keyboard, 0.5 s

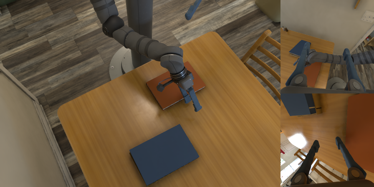R 202 998 397, 41 81 -42, -40 58 71, 62. L 96 623 606, -71 40 -58, -63 0 77, 124. Camera 1806, -2 91 41, 100 3 0

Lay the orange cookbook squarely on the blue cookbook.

R> f9
